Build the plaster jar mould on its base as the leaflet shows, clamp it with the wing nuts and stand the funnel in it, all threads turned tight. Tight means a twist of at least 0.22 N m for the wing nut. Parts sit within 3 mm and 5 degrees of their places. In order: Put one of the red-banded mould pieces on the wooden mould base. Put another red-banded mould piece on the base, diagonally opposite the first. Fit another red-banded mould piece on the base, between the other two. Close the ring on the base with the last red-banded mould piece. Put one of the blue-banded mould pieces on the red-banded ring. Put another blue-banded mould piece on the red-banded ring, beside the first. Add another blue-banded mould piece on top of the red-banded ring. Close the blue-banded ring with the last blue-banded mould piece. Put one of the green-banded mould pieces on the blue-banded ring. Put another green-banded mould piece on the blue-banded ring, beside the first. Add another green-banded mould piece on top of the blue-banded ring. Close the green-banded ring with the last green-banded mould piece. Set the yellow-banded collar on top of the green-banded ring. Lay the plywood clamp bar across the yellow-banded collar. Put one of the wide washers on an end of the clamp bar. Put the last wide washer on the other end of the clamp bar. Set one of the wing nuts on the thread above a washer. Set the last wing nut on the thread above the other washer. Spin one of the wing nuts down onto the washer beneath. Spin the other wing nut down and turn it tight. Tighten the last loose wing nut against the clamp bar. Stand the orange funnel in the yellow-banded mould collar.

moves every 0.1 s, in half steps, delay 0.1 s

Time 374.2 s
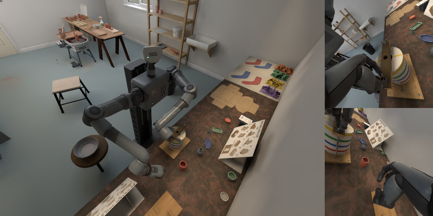C546 R496728325500600500600500509007t517530608i525563609m506544575r487540566e411635366 L520723390500600500474500403007t523470624i525438624m506456568r487459560e553650439

L497468501t494502500i500497501m500500505r500501504
L497466501m500500503e497470501
L500480500t499500500e494470500
L502494501t501500500e498490499
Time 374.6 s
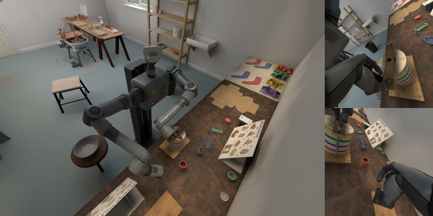C546 R496728325500600500600500509007t517530608i525563609m506544575r487540566e411635366 L519717390500600500480500402012t515473624i525434625m506456575r487460567e553646439

hold
hold
L500492500500494500500t501499500i500501500
L501482503500486500500
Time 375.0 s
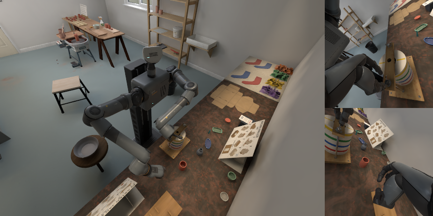C546 R496728325500600500600500509007t517530608i525563609m506544575r487540566e411636366 L520716390500600500481500402012t516473624i525434625m506456575r487460567e553645439

L510472509500472500500
L519466519500456500500
L529474528500442500500e554478534
L535484534502434501500e564480545
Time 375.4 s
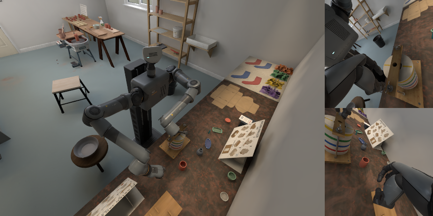C546 R496728325500600500600500509007t517530608i525563609m506544575r487540566e411635367 L522710393500600500507499400011t517472624i525435625m506456575r487460567e558642442

L537492537501432503500e568488550
L535498534501430503500e568488559
L532500531500430500500e562486563
L530500530500430500500e558486568
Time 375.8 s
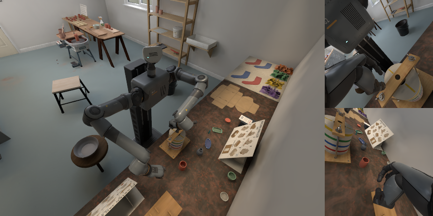C546 R496728325500600500600500509007t517530608i525563609m506544575r487540566e411635366 L530709401500600500556500417011t517472624i525435625m506456575r487460567e572638453

L530498532501430503500e555486574
L532498531501432503500e549484578
L532500531500432500500e542478582
L532500531500432500500e534476586
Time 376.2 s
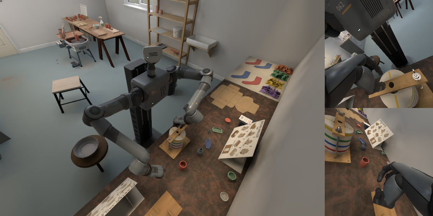C546 R496728325500600500600500509007t517530608i525563609m506544575r487540566e411635366 L537709407500600500590500457011t517472624i525435625m506456575r487460567e584635469

L532498531499432502500e528474591
L534498533499432502500e520472592
L535500536500430500500e512470596
L537502537500432500500e504472594
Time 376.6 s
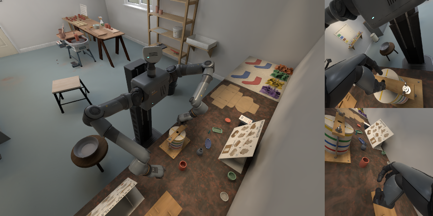C546 R496728325500600500600500509007t517530608i525563609m506544575r487540566e411635366 L544709414500600500600500509011t517472624i525435625m506456575r487460567e591629489

L535506536499442502500e498476581
L532512531499454502500
L523518522500470500500
L514522515501484498500
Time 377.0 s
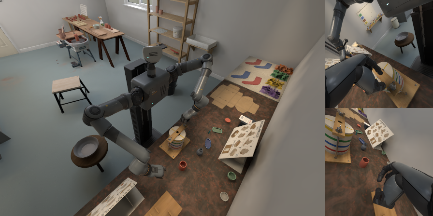C546 R496728325500600500600500509007t517530608i525563609m506544575r487540566e411635366 L551711422499600500588501548011t517472624i525435625m506456575r487460567e591624507

L508524507
L503524503500498500500
L501516503
L501506503
